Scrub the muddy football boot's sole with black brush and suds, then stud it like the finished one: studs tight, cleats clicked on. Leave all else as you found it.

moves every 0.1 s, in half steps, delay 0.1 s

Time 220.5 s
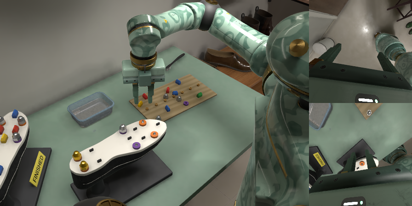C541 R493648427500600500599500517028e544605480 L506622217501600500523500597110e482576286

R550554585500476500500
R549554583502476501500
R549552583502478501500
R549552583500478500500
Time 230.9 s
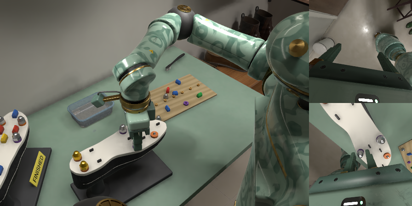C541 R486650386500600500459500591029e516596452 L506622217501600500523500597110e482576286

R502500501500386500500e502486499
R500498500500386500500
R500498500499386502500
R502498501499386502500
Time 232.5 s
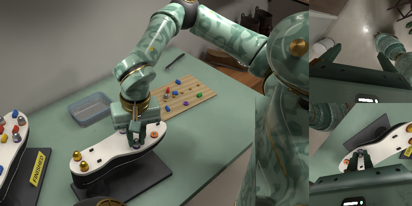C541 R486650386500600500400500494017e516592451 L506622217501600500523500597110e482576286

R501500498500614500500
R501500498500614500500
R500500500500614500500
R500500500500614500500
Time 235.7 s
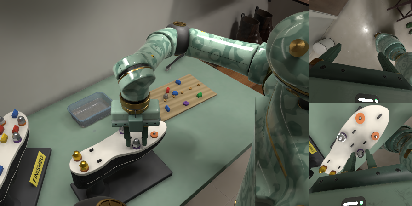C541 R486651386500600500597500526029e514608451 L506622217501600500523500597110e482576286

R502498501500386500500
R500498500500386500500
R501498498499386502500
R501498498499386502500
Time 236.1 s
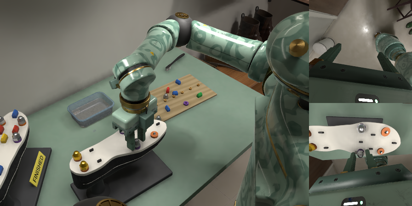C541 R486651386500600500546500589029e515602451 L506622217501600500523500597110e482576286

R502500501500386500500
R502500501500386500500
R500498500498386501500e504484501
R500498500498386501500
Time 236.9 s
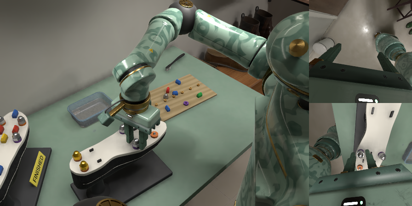C541 R486651386500600500407500537029e516593451 L506622217501600500523500597110e482576286

R502498501499386502500
R502500501500386500500
R500498500500386500500
R500498500500384500500
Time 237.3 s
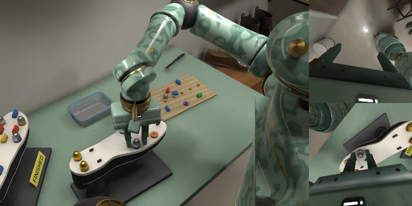C541 R486651386500600500410500456029e517589450 L506622217501600500523500597110e482576286

R502498501500388500500
R502500501500408500470
R500500500500484500500
R500500500500564500500
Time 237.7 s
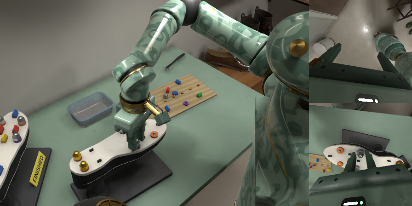C541 R486651386500600500459500409018e517587450 L506622217501600500523500597110e482576286

R500500500500606500500
R500500500500616500500e497520505
R500500500500616500500
R500500500500614500500
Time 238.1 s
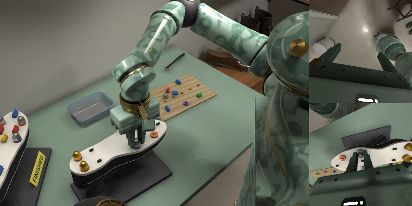C541 R486651386500600500408500460017e517590451 L506622217501600500523500597110e482576286

R500500500500614500500
R500500500501614498500
R502498501501614498500
R502498501500614500500
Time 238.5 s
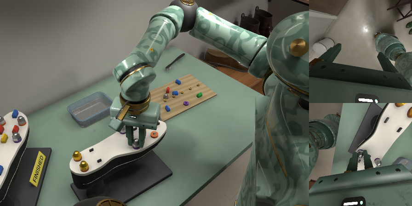C541 R486651386500600500409500541017e516593451 L506622217501600500523500597110e482576286

R502498501500614500500e495528503
R502498501501616498500
R502498501501614498500
R502498501500614500500
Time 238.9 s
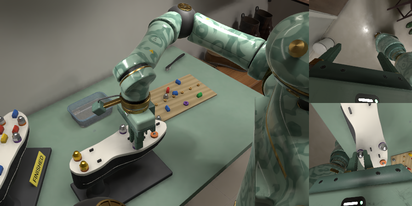C541 R486651386500600500470500595017e515599452 L506622217501600500523500597110e482576286

R502498501500614500500
R502498501501616498500
R502498499501614498500
R502498499501614498500
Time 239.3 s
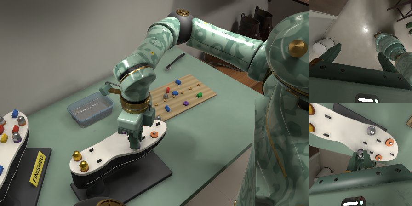C541 R486651386500600500550500587017e514603451 L506622217501600500523500597110e482576286

R502498499501614498500
R502498499501614498500
R502498499498616499500e497536495
R501498498498616499500
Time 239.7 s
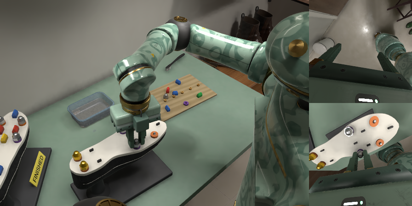C541 R486651386500600501598500521017e514609451 L506622218501600500523500597110e482576286

R501498498499614498500
R501498498499612498500
R501498498501606498500
R501498498500590500512
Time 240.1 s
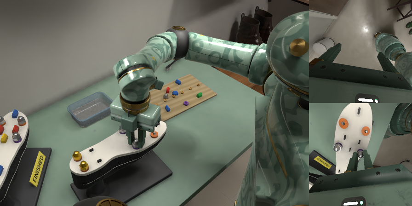C541 R486651386500600500582500443017e513615449 L506622218501600500523500597110e482576286

R501498498500556500500
hold
hold
hold
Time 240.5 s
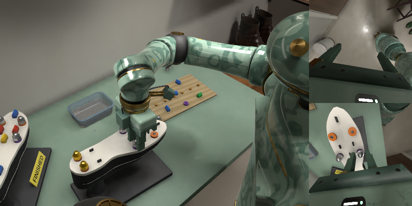C541 R486651386500600500558500419029e513617449 L506622217501600500523500597110e482576286

hold
R501500502500454500500
R503500503499408502500
R503498503498388501500
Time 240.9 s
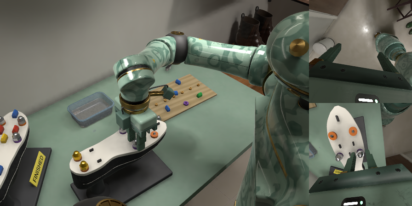C541 R486651386500600500575500433029e513615450 L506622217501600500523500597110e482576286

R502498501500386500500
R500498500500386500500e501476504
R500500500499386502500
R502500501499386502500
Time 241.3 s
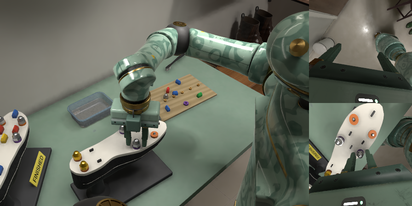C541 R486651386500600500600500510029e514609451 L506622217501600500523500597110e482576286

R502498501499384502500
R502498501500384500500
R500498500500386500500
R500498500499388502500
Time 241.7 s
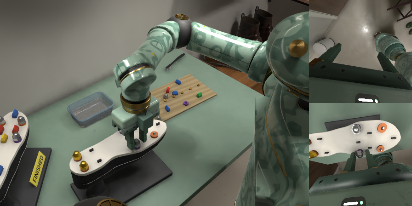C541 R486651386500600500559499581029e515603452 L506622217501600500523500597110e482576286

R502500501499386502500
R502498501500386500500
R500498500500386500500
R500498500499386502500
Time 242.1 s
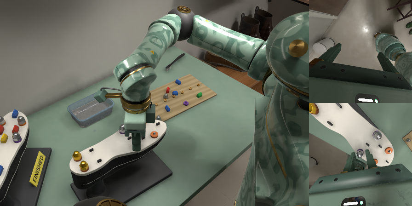C541 R486651386500600500480500598029e515597452 L506622217501600500523500597110e482576286

R502500501498386501500
R502500501500386500500
R500498500500386500500
R501498498500386500500
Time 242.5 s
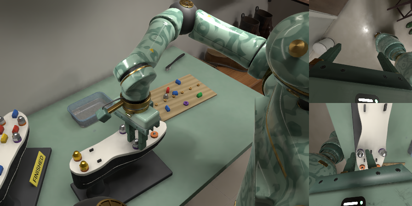C541 R486651386500600500414500551029e516593451 L506622218501600500523500597110e482576286

R500498500499386502500
R502500501499386502500
R502498501498386499500
R502500501500386500500
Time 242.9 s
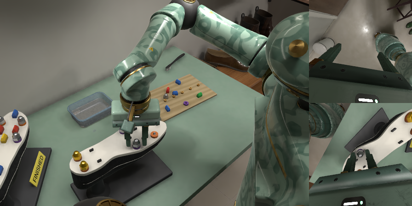C541 R486651386500600500404500471029e517589451 L506622217501600500523500597110e482576286

R500498500499386502500
R500500500499384502500
R502498501500402500470
R502498501500480500500
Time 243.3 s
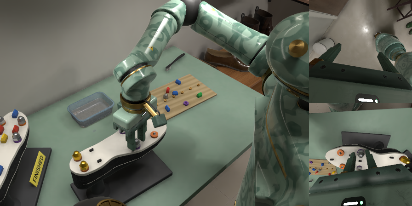C541 R486651386500600500457500410029e518586450 L506622217501600500523500597110e482576286

R502500501501564498500
R503500503501606498500e494520500
R504500501501614498500
R504500501501616498500
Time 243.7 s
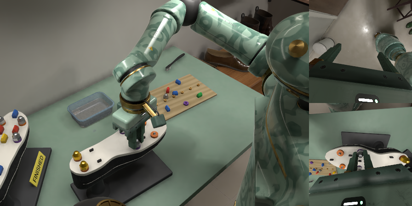C541 R486651386500600500424500435017e517589451 L506622217501600500523500597110e482576286

R504500501501616498500
R502500501501616498500
R502500501501616498500
R502500501501614498500
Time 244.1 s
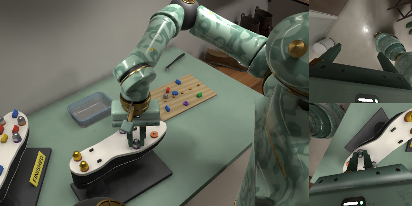C541 R486651386500600500401500514017e516592451 L506622217501600500523500597110e482576286

R502500501501614498500
R502500501501614498500
R502500501500614500500
R502500501500614500500e497526503
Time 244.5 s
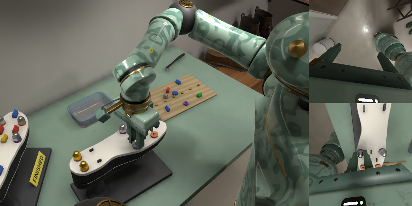C541 R486651386500600500444500583017e516596452 L506622217501600500523500597110e482576286

R502500501500616500500
R502500501501614498500
R501500502501614498500
R501500502501614498500
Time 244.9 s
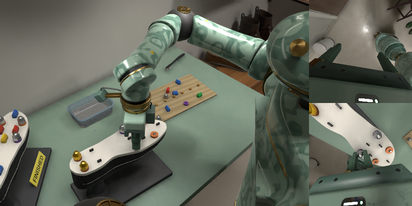C541 R486651386500600500523500597017e515601452 L506622217501600500523500597110e482576286

R501500502500616500500
R501500502500616500500e496534499
R501500502501614498500
R501500502501614498500
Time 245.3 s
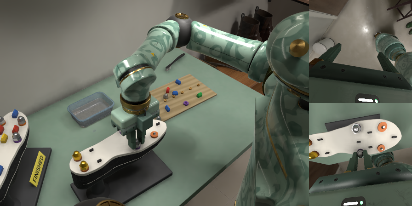C541 R486651386500600500588500548017e514607451 L506622217501600500523500597110e482576286

R501500502501614498500
R501500502501616498500
R501500502501614498500
R503500503501614498500
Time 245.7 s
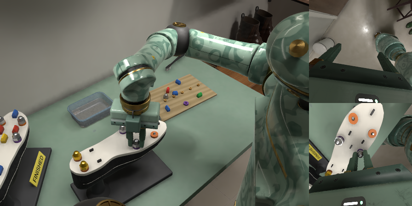C541 R486651386500600500595500467017e513613450 L506622217501600500523500597110e482576286

R503500503501606498512
R503498503499566498500
R502498501498526499500
R500500500500504500500
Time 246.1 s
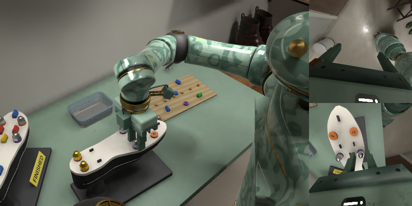C541 R486651386500600500559500419029e513617450 L506622218501600500523500597110e482576286

hold
hold
R502498501
hold
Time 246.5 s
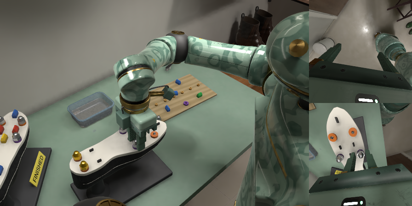C541 R486651386500600500559500419029e513617449 L506622217501600500523500597110e482576286

hold
R501498498499454502500
R501498498499406502500
R501498498500386500500e501474504
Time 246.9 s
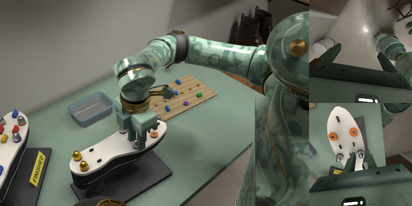C541 R486651386500600500575500434029e513614450 L506622217501600500523500597110e482576286

R501500498500386500500
R500500500499386502500
R502498501499386502500
R502498501499384502500
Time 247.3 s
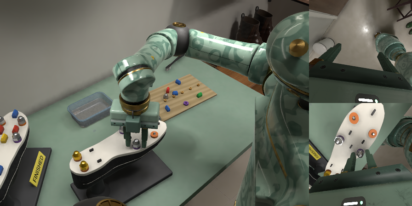C541 R486651386500600500599500511029e514608451 L506622217501600500523500597110e482576286

R502500501500384500500
R500500500500386500500
R500498500499388502500
R502498501499386502500
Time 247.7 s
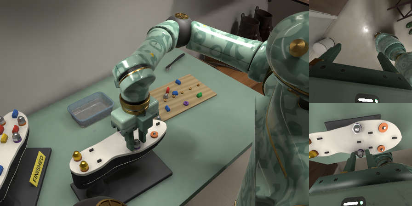C541 R486651386500600500559500581029e515602451 L506622217501600500523500597110e482576286

R502498501499384502500
R500498500499384502500
R500498500500386500500
R500500500500386500500
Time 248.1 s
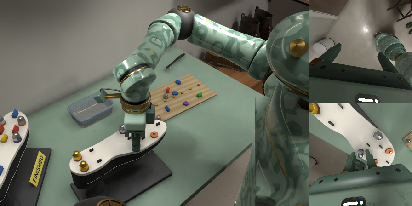C541 R486651386500600500479500598029e515597451 L506622217501600500523500597110e482576286

R500500500498386499500
R502498501498386501500
R502498501499386502500
R502500501499386502500
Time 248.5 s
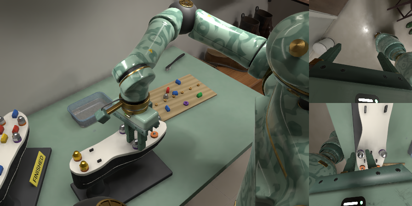C541 R486651386500600500414500550029e516592451 L506622217501600500523500597110e482576286

R500498500500386500500
R500498500500384500500
R500498500500386500500
R502500501499386502500
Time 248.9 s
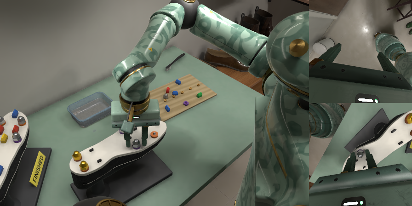C541 R486651386500600500405500470029e517589450 L506622217501600500523500597110e482576286

R502500501499386502500
R502500501500386500500
R500498500500400500470
R500498500500478500500
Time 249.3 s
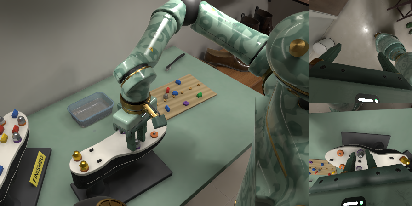C541 R486651386500600500457500410029e518586450 L506622217501600500523500597110e482576286

R502498501500562500500e497514503
R502498501500606500500
R502498501500616500500
R502498501500616500500
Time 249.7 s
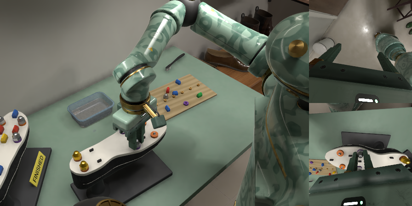C541 R486651386500600500424500435017e517589450 L506622217501600500523500597110e482576286

R502498501501616498500
R502498501499614498500
R502498501500614500500
R502498501500614500500
